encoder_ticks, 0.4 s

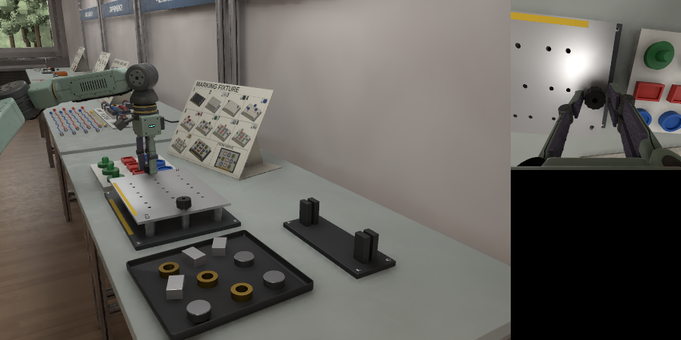R joints -65 103 75 109 73 99 138, 667 67 944, 0 0 -100, 9 100 0, 41. Torso joints 614. Base. Camera 179 -1015 1305, 59 74 -31, 78 -63 0
1304,3219,2903,3293,2875,3179,3616,41,614,0,0,2048

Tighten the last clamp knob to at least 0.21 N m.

1289,3288,2949,3292,2827,3113,3058,41,614,0,0,2048
